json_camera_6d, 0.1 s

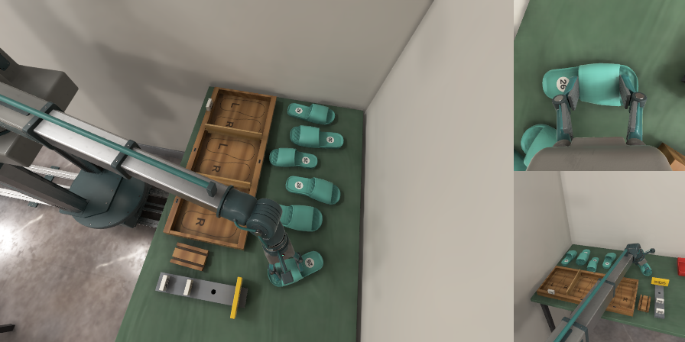R 89 283 717, 31 76 57, -92 38 -1, 57. Base. Camera 810, 0 -42 -91
{"arm": {"position": [0.089, 0.283, 0.717], "rotation": [0.223, 0.526, -0.820, -0.923, 0.384, -0.005], "gripper": 0.057}, "base": [0.000, 0.000, 0.000]}

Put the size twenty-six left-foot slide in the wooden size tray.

{"arm": {"position": [0.089, 0.275, 0.700], "rotation": [0.224, 0.526, -0.820, -0.923, 0.384, -0.006], "gripper": 0.048}, "base": [0.000, 0.000, 0.000]}
